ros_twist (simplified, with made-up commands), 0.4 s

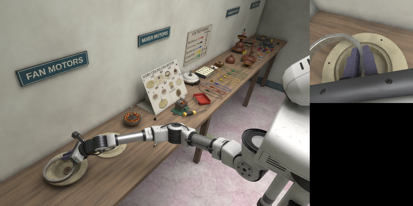R 977 341 97, 70 48 -53, 56 -83 -1, 10. Base. Camera 235 627 919, 49 -66 -57, -78 -62 5

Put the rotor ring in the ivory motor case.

twist: {linear: {x: 0.049, y: -0.092, z: -0.045}, angular: {x: -0.02, y: 0.00, z: -0.12}}
gripper: {position: 0.000}
cmd_vel: {linear: {x: 0.000, y: 0.000}, angular: {z: 0.000}}
